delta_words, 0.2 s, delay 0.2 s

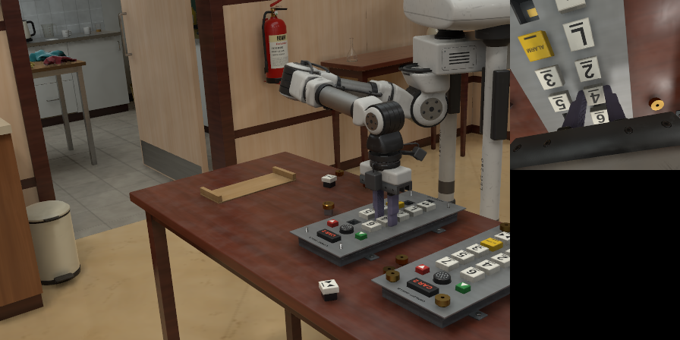R 245 538 1276, 0 100 0, 55 0 -84, 29. Base. Camera 585, -2 30 95, 100 8 0

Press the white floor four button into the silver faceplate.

R right 0 open 10 B500500500
